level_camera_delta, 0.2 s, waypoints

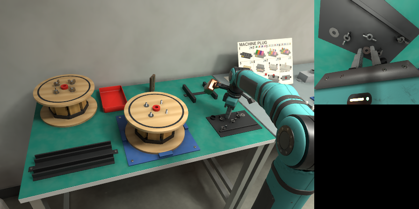R 400 698 873, 0 100 0, -50 0 -86, 23. Camera 728, 3 60 80, 100 -5 0

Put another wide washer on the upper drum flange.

R479445495500500500477
